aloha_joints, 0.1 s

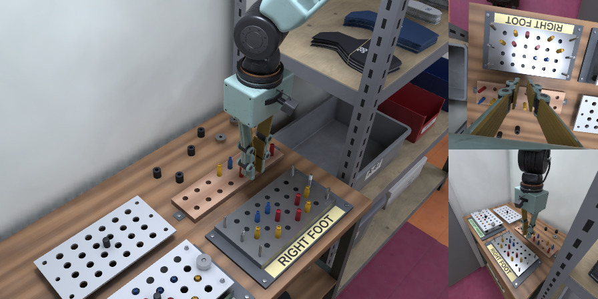R joints -34 52 91 0 38 22, 742 478 951, -1 0 -100, -20 98 0, 20. Torso joints 238. Base. Camera 153 949 1688, 61 -41 -68, -54 -84 1
[-0.591, 0.901, 1.584, 0.003, 0.663, 0.386, 0.11, 0.238, 0.000, 0.000, 0.000]

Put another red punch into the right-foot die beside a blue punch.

[-0.560, 0.944, 1.503, -0.003, 0.692, 0.360, 0.11, 0.238, 0.000, 0.000, 0.000]
